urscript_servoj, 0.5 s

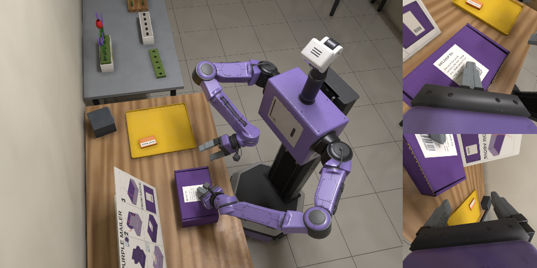R joints 103 23 66 132 -12 137 -13, 451 -90 961, 81 -30 -50, 47 -17 87, 94. L joints 89 42 71 95 120 35 -64, 545 26 880, 14 -75 -64, -98 -18 0, 0. Torso joints 727. Base. Camera 911 557 2274, -31 -47 -83, -87 49 5
servoj([1.7946, 0.3969, 1.1523, 2.2988, -0.2091, 2.3933, -0.2235]) # right
rq_move(1) # right
servoj([1.5461, 0.7297, 1.2458, 1.6520, 2.0933, 0.6161, -1.1171]) # left
rq_move(255) # left
set_torso([0.727])
set_base([0.000, 0.000, 0.0000])

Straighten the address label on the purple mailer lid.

servoj([1.7916, 0.3970, 1.1524, 2.2932, -0.2083, 2.3898, -0.2247]) # right
servoj([1.5310, 0.7663, 1.2282, 1.7057, 2.0760, 0.5810, -1.1046]) # left
set_base([0.000, 0.000, -0.0001])
